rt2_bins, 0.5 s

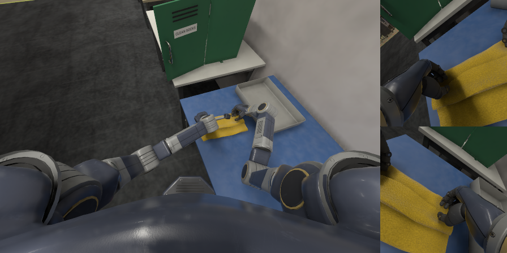R 530 -288 24, -6 11 -99, 96 28 -3, 17, tips 15 32 124, 21 64 125, 4 63 125, -12 64 122, -27 67 109. L 482 -93 24, 1 -13 -99, -96 -28 3, 16, tips 15 -33 124, 21 -64 125, 4 -63 125, -13 -64 121, -28 -67 109. Base. Head 0 62. Camera 96 0 716, 47 0 -88, 0 -100 0

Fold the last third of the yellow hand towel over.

0 123 126 127 128 126 126 123 128 118 128 128 133 129 128 137 128 128 137 127 128 133 128 122 126 127 129 126 128 124 128 138 128 128 120 128 128 119 128 129 120 128 128 123 128 128 128 128 128 128
